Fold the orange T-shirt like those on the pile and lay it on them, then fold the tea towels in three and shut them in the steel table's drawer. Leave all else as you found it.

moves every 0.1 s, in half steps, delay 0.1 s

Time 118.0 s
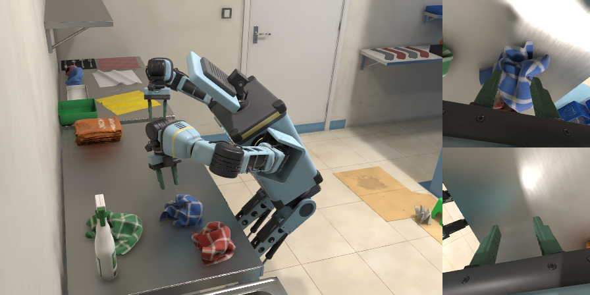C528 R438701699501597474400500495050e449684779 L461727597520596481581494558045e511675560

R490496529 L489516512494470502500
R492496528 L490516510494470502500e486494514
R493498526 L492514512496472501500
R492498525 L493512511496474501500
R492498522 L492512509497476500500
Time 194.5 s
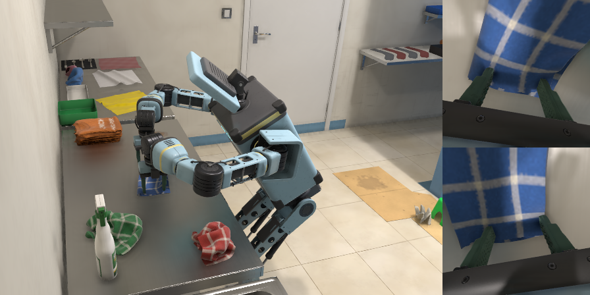C528 R431748682500600500405500467068e439696757 L446749624498600505595500532068e498697565

R534502511500494500500 L547504513500494500500
R536502512500494500500 L548502515500494500500
R537504514500494500500 L550502516500492497500
R539502512500494500500 L551504515500492497500
R539502512500494500500 L554502515500494500500
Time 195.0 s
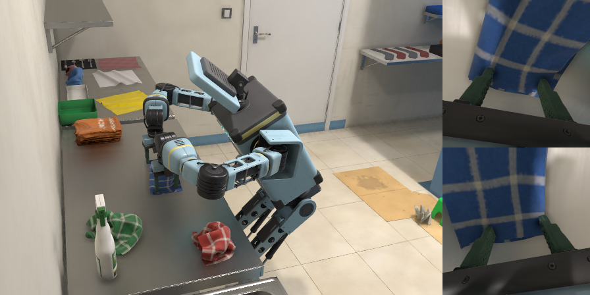C528 R440748684499600500407499463068e440697761 L458749628499600505593500537068e502697561

R540504514500494500500 L554502515500494500500
R540502514502494499500 L552504517500492500500
R539502512502494499500 L551502515502492499500
R536502512500494500500 L548502515500494497500
R536502512500494500500 L547504513499494498500
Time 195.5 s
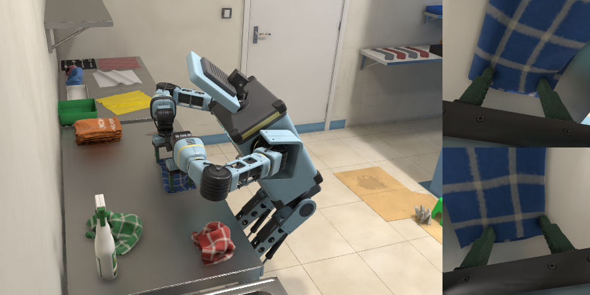C528 R450748688500600500409500458068e441697763 L472749632498600505590500543068e504696559

R533502512500494500500 L545502514500494500500
R529502510 L541502513
R526502510500496500500 L536502509502496499500
R519502508 L526502507
L513502503499498498500
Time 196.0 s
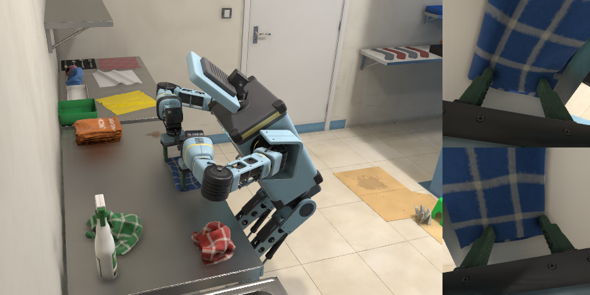C528 R458748690500600500411500454068e441697764 L482749635498600505589500546068e505696559

hold
R500502500
hold
R500490500 L499490498
R499466498 L499468496
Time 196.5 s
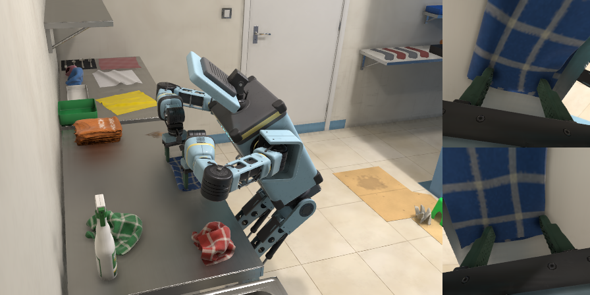C528 R459747690500600500411500454069e441697764 L483748636498600504588499547068e504696559

R497448497 L498450494
R497442497 L498444494
R491442505497502497477 L498450476498502501477
R478446518491506495500e516480539 L500462443496504498500e544482469
R472446526485508494500e520486556 L502470421493506495500e559488462
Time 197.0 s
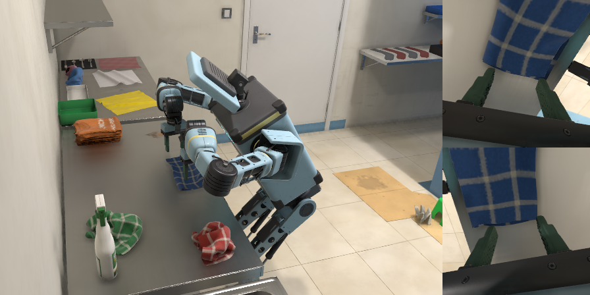C528 R456732692501600497410500456046e443690767 L483735629498600503589500546050e510689556

R470448527485510494500e522494555 L504472414492506496500
R468448527485510494500e522494549 L503470415490506498500
R468448527485510494500 L502470418492506496500
R469446528485510494500 L503472415492506496500
R470446527485510494500 L504472414489506496500
